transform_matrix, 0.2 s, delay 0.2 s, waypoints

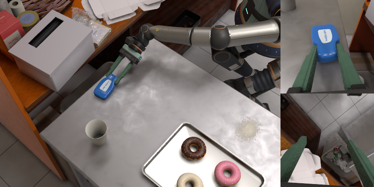R 358 -54 198, 0 0 -100, 0 100 0, 80. L 746 315 24, 66 62 -41, 72 -68 12, 35. Camera 644 1178 1225, 0 -55 -84, -100 6 -4
right matrix: -1.000 0.000 0.000 0.358 0.000 1.000 0.001 -0.054 0.000 0.001 -1.000 0.198; gripper: 0.080
left matrix: 0.210 0.719 0.662 0.746 0.377 -0.684 0.624 0.315 0.902 0.118 -0.415 0.024; gripper: 0.035

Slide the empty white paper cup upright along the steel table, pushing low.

right matrix: -1.000 0.000 0.000 0.359 0.000 1.000 0.001 -0.053 0.000 0.001 -1.000 0.197
left matrix: 0.203 0.690 0.694 0.755 0.392 -0.707 0.588 0.338 0.897 0.153 -0.415 0.024
